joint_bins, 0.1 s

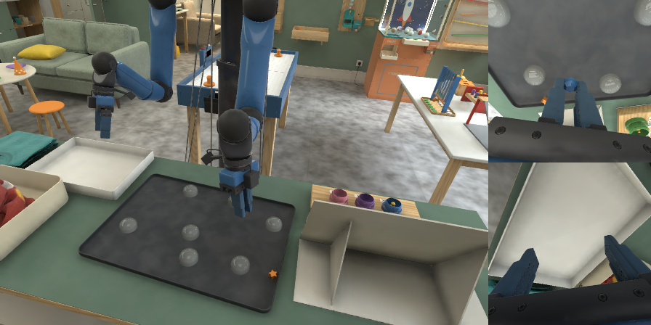R joints -10 5 125 0 -112 35, 478 -145 134, 31 5 -95, 39 90 18, 94. L joints 25 21 99 -9 -113 56, 502 449 109, 4 18 -98, -100 10 -2, 18. Torso joints 665. Base. Camera 994 745 625, -71 -44 -55, -55 84 4

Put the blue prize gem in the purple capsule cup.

128 128 128 128 128 128 255 139 123 135 129 127 116 28 128 128 128 128
